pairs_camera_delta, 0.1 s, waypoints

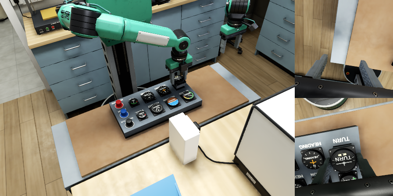R 146 -89 1076, 8 70 71, 90 -36 25, 55. L 391 -240 1092, 7 70 71, -90 35 -26, 72. Base. Camera 810, -7 -70 -71

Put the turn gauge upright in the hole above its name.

R: position x=+1 y=+0 z=+0 rotation rx=+0.0 ry=-0.5 rz=-0.4 grip=-10 | L: position x=-1 y=-15 z=-15 rotation rx=+0.2 ry=+0.0 rz=-0.4 | base forward=+0 left=+1 turn_left=+0.0
